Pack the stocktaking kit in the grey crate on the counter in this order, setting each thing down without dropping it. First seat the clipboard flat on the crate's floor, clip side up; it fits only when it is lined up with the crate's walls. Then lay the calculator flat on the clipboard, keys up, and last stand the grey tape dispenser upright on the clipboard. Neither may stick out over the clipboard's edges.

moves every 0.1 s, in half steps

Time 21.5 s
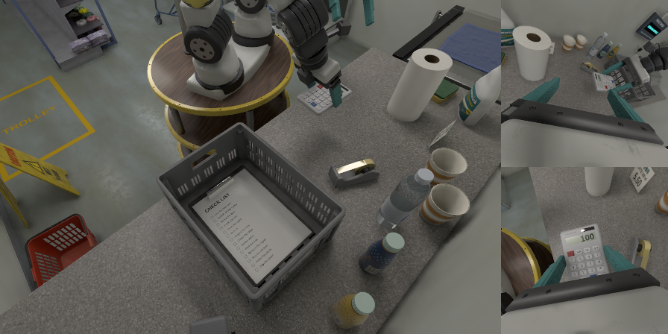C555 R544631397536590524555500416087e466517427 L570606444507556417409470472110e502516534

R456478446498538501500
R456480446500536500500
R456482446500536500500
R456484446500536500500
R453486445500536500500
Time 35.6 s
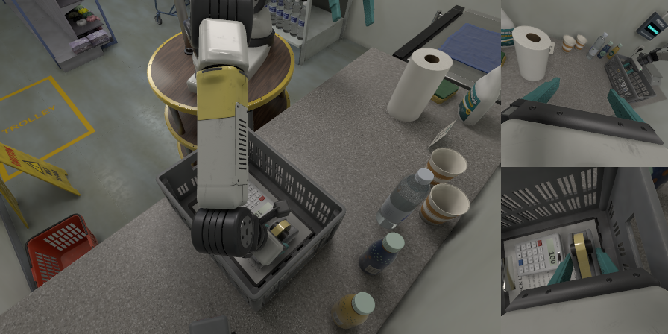C555 R506661308532591527565500424051e484560368 L570606443507556418409470472110e502516534

R497512504500500500514
R499506503
hold
hold
hold
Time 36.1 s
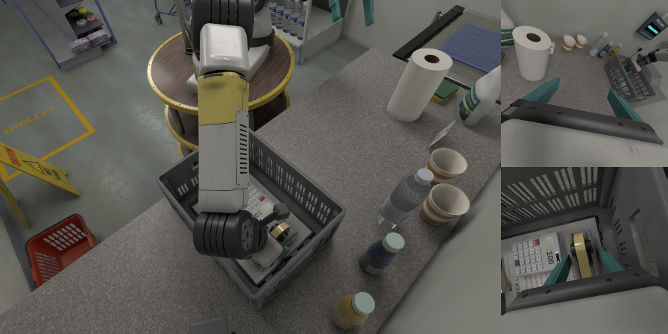C555 R506663308532591527565500424065e484561368 L570606443507556418409470472110e502516534

hold
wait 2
R497486504e508498503
R499468503
R501444502
R496422502
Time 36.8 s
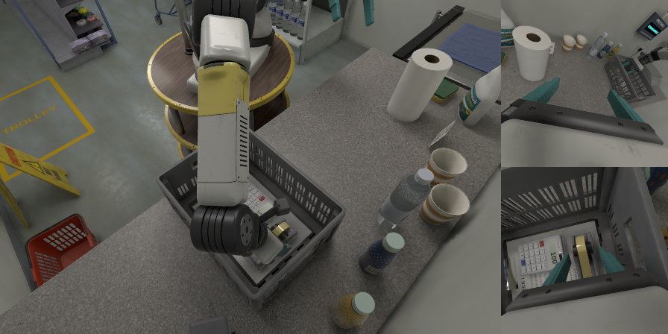C555 R506657308532591527565500424065e485558370 L570606443507556418409470472110e502516534

R497406504498502501500
R496400505496502502540
R491400505493502504540
R482404505487506505540
R476414506480510508540
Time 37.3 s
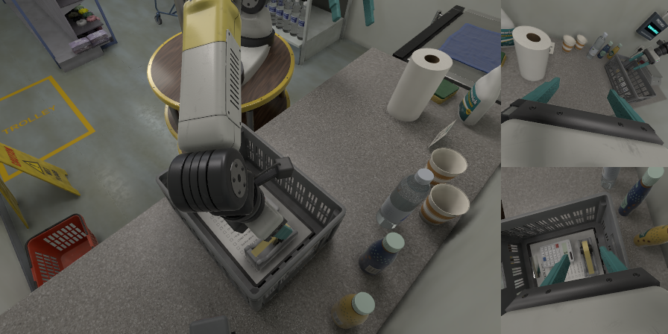C555 R504630308531593520562496422081e482545380 L570606443507556418409470472110e502516534

R471428509474512511529
R468448508472512510500
R468468508473510509500
R471482506478510509500
R478488505481508507500
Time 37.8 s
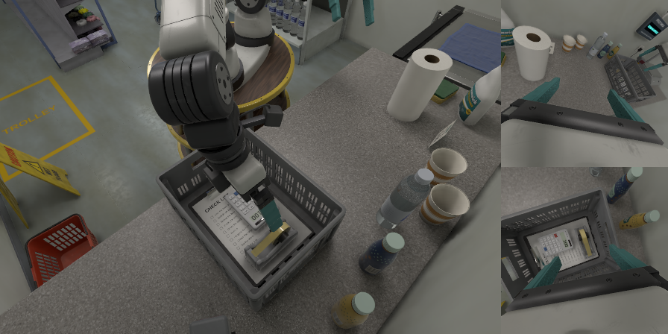C555 R496618309523597494554482418110e478529399 L570606443507556418409470472110e502516534

R485492506488506506500
R488494504491504505500
hold
hold
hold
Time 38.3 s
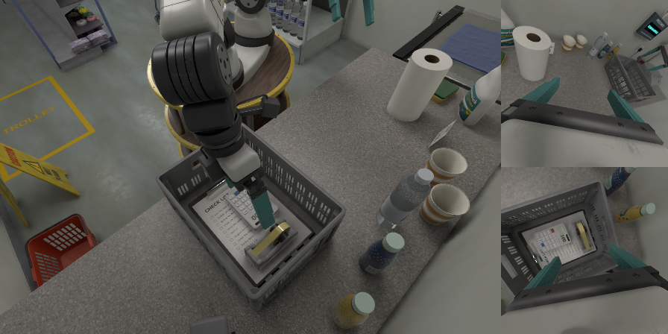C555 R494617310519597486553478418110e476526404 L570606443507556418409470472110e502516534

hold
hold
hold
hold
hold
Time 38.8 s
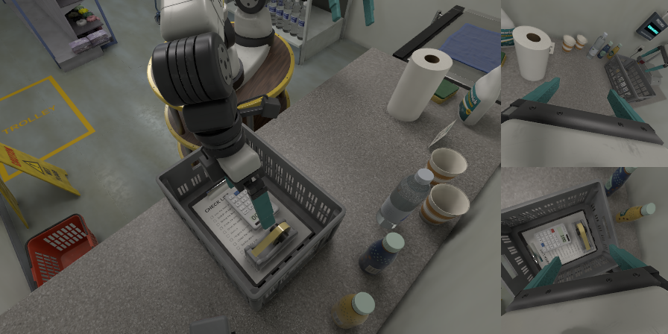C555 R494617310519597486553478418110e476526404 L570606443507556418409470472110e502516534

hold
hold
hold
hold
hold
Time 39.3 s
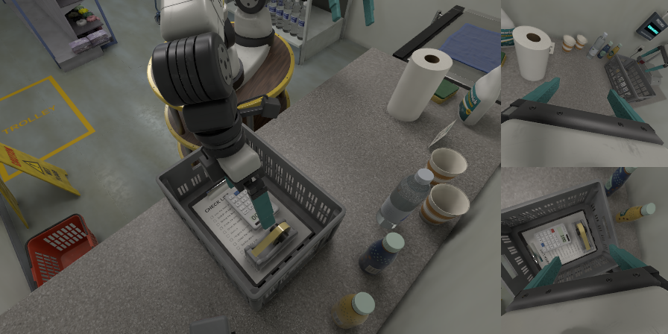C555 R494617310519597486553478418110e476526404 L570606443507556418409470472110e502516534

done
